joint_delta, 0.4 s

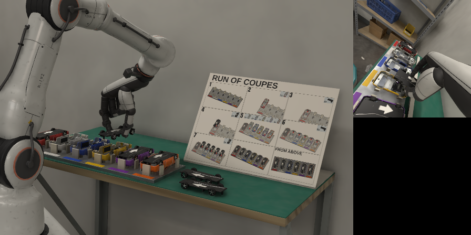R joints -23 15 98 16 84 -129, 477 325 80, 2 2 -100, -37 93 2, 26, tips 21 35 176, 21 100 178, 9 64 89, -14 61 80, -31 59 72. Torso joints 346. Base. Camera -260 -1224 497, 51 83 -21, 86 -51 5

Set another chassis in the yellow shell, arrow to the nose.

R520476546462556415484t501515497i502486497m500499501r500500500l501500500 B500500500
